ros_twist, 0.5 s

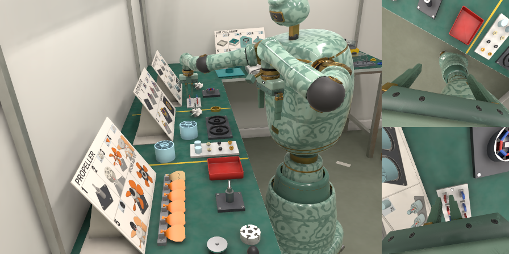R 346 -714 47, 0 0 -100, -97 26 0, 18. L 291 191 260, 0 0 -100, 0 -100 0, 110. Base. Camera 821 1161 716, -22 -88 -42, -96 27 -7

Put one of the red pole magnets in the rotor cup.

right_twist: {linear: {x: 0.000, y: 0.002, z: -0.009}, angular: {x: 0.00, y: 0.00, z: 0.00}}
right_gripper: {position: 0.018}
left_twist: {linear: {x: 0.000, y: 0.000, z: 0.000}, angular: {x: 0.00, y: 0.00, z: 0.00}}
left_gripper: {position: 0.110}
cmd_vel: {linear: {x: 0.000, y: 0.000}, angular: {z: 0.000}}
